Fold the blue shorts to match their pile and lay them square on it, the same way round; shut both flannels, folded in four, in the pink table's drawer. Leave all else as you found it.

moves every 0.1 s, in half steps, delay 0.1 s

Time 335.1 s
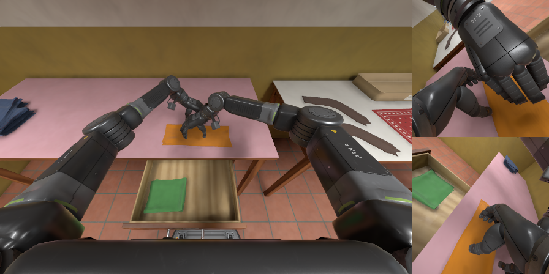C553 R486634352499600500400499499073t515503625i521591626m504591625r488591622l472592608e573573313 L486634378500600500400500499072t515497625i521410625m504410626r488409622l472407608e432578311 E500552

R502512498 L500512498
R502516498 L500516496
R502522498 L502520496
R502524498 L502522498
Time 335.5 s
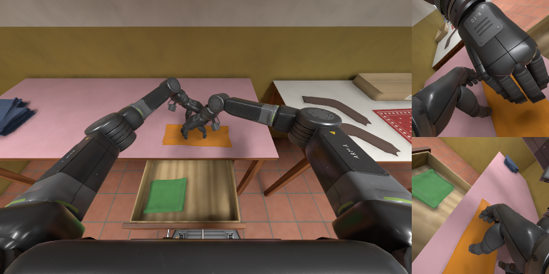C553 R486637353499600500400499499073t515503625i521591626m504591625r488591622l472592608e573575312 L486637378500600500400500499072t515497625i521410625m504410626r488409622l472407608e433579311 E500552

R502522498 L502522498
R502520498500500498500 L500518498
R502516498 L500514498
R502510498 L500508498
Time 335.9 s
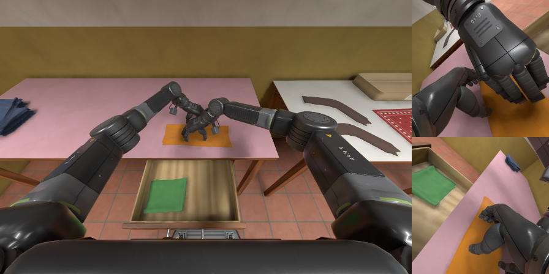C553 R487642352500600500400500499073t515503625i521591626m504591625r488591622l472592608e572577312 L486641378500600500400500499072t515497625i521410625m504410626r488409622l472407608e435581310 E500552

hold
L502500496
hold
hold
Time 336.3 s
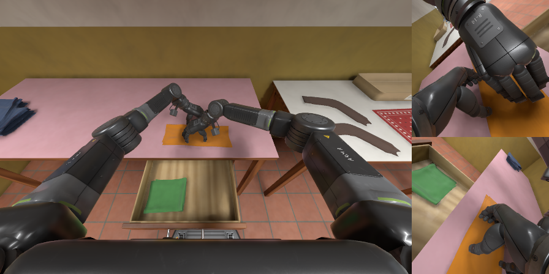C553 R487643353500600500400500499073t515503625i521591626m504591625r488591622l472592608e572578312 L487643378500600500400500499072t515497625i521410625m504410626r488409622l472407608e436581310 E500552

hold
R500502498 L500500498
R500508498 L500506498
R500514498 L500510498
R500516498 L498512496
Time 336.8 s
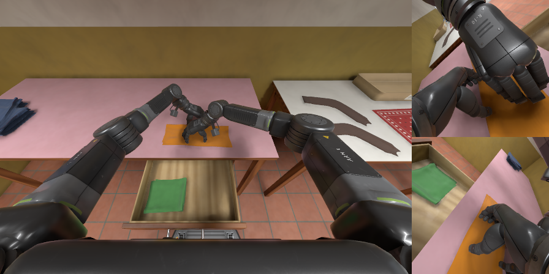C553 R487645353500600500400500499073t515503625i521591626m504591625r488591622l472592608e571579311 L487644378500600500400500499072t515497625i521410625m504410626r488409622l472407608e437582310 E500552

R500516498 L498512496
R500514498 L500512496
R500514498r500499500l500499500 L500510498
R502512498t500505500i500498500m500499500r500494500l500495501 L500508498
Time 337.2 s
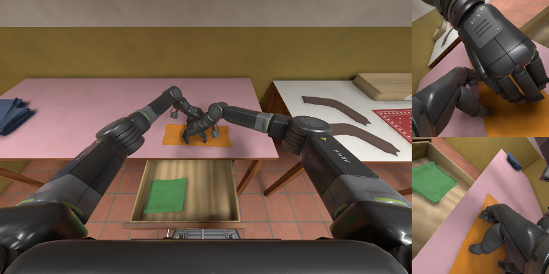C553 R486646354499600501400499499073t515502625i521590626m504590625r488591622l472591608e571580312 L487646379500600500400500498072t515497625i521410625m504410626r488409622l472407608e438582311 E500552

R502510498t500509500i500496500m500498500
R502508498
Rt500506500m500497500r500497500l500498500 L498506498t500499500i499499500
Ri500497500m500497500r500496500l500497500 Lm500499499
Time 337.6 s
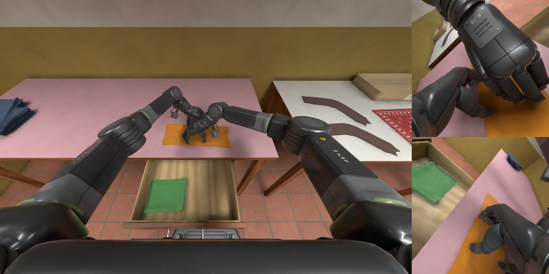C553 R486646353500600500400500499067t515507624i521588625m504588625r488585622l472587609e571580312 L487646379500600500400500499073t515498625i521410625m504410626r488409622l472407608e439582311 E500552

R502506498t500502500l500497500 L498504498
Rl500498500 Li500499500
Rm500498500r500498500l500498500
Rt500501500
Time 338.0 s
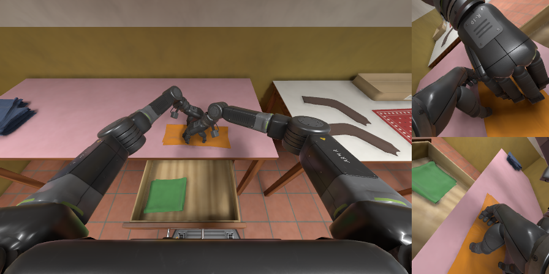C553 R486646353500600500400500499065t515506624i521587625m504586625r488581622l472582609e571580312 L487646379500600500400500499073t515497624i521409625m504409625r488409622l472407608e439582311 E500552

Lt499498500
Lm500500501
hold
Rt500501500 Li499499500
Rt500506500i500496500m500498500 Lt500496500i500504500m500504500r500504500l501507501
Rt501519499i500489500m500494500 Lt500495500i500505500m500505500r500505500l501508501
Rt502533495i499482499m500490499r500499500l500499500 Lt500495500i500505500m500505500r500505500l500507501
Rt503539490i499478497m500487498r500496500l500496500 Lt500495500i500506500m500505500r500505500l500506500
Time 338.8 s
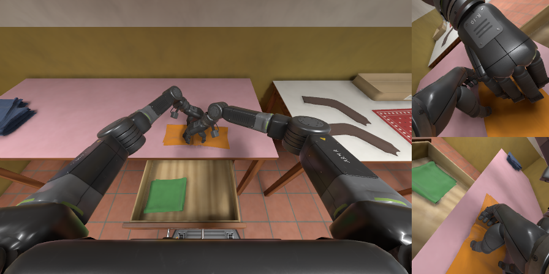C553 R486646353500600500400500499041t515523623i521578625m504580624r488580622l472582609e570580312 L487646379500600500400500499067t515495624i521412625m504413625r488414622l473415609e439582311 E500552

Rt503531490i500479496m500485498r500491500l500491500 Lt500495500i500506500m500505500r500505500l500505500
Rt502519492i500482496m500486498r500488500l500488500 Lt500495500i500506500m500505500r500505500l500505500
R502504496t501512496i500485497m500488499r500488500l500489500 Lt500494500i500505500m500505500r500505500l500505500
Rt501512495i500485496m500491499r500491500l500491500 Lt500494500i500505500m500505500r500505500l500505500
